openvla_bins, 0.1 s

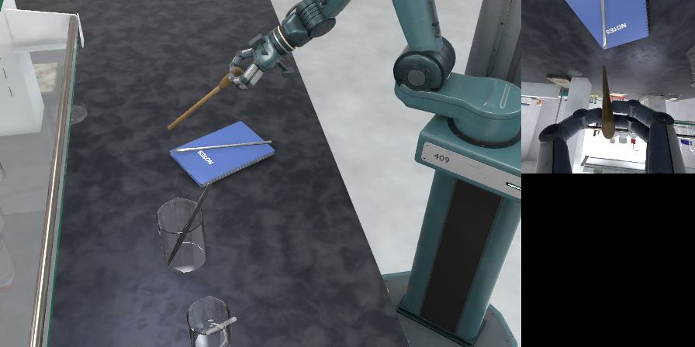R -65 -208 1359, -78 50 36, 17 73 -66, 7, tips 0 -12 108, 10 9 109, -10 9 109. Camera 1818, 0 -75 -66

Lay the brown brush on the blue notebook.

138 136 135 120 126 123 0 128 128 128 128 128 128 128 128 128
